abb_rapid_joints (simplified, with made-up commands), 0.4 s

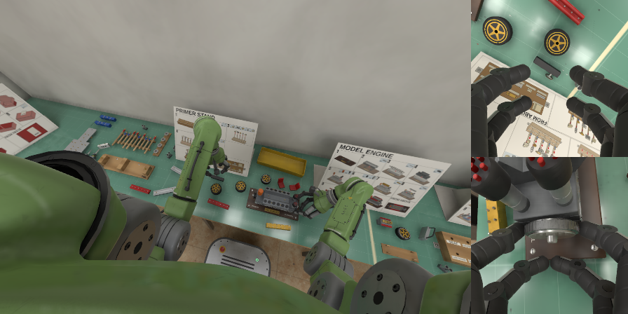R joints 25 -6 27 69 144 154 103, 375 -212 51, -21 57 -79, 96 -2 -27, 50, tips 19 -30 147, 18 36 147, -18 8 142, -18 -8 142. L joints -2 -45 87 66 54 -140 -4, 401 188 192, -1 0 -100, -50 87 1, 38, tips 19 27 146, 18 -27 146, -18 -26 146, -18 27 147. Torso joints 814. Base. Camera 98 17 845, 50 13 -85, 26 -97 0
T_ROB_R: MoveAbsJ [24.5,-6.0,26.6,69.3,143.6,153.8,103.1], v10, fine, tool0;
T_ROB_R: g_MoveTo 49.9;
T_ROB_R: Set_thumb [18.6,-30.3,146.8];
T_ROB_R: Set_index [18.4,35.6,147.3];
T_ROB_R: Set_middle [-18.4,8.0,141.6];
T_ROB_R: Set_ring [-18.4,-8.3,141.8];
T_ROB_L: MoveAbsJ [-1.6,-44.6,87.0,66.2,54.2,-140.5,-4.0], v10, fine, tool0;
T_ROB_L: g_MoveTo 37.6;
T_ROB_L: Set_thumb [18.6,26.8,146.3];
T_ROB_L: Set_index [18.4,-26.7,146.4];
T_ROB_L: Set_middle [-18.4,-26.5,146.3];
T_ROB_L: Set_ring [-18.4,26.8,146.5];
Set_torso [813.7];
Set_base [0.0,0.0,0.0];

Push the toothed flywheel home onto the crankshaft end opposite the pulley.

T_ROB_R: MoveAbsJ [24.5,-5.9,26.5,69.2,143.7,153.8,103.2], v10, fine, tool0;
T_ROB_R: g_MoveTo 75.5;
T_ROB_R: Set_thumb [18.6,-43.8,145.9];
T_ROB_R: Set_index [18.4,45.9,146.3];
T_ROB_R: Set_middle [-18.4,37.1,146.2];
T_ROB_R: Set_ring [-18.4,-37.8,146.4];
T_ROB_L: g_MoveTo 38.0;
T_ROB_L: Set_thumb [18.6,27.2,146.3];
T_ROB_L: Set_index [18.4,-27.3,146.5];
T_ROB_L: Set_middle [-18.4,-27.2,147.1];
T_ROB_L: Set_ring [-18.4,26.4,146.0];
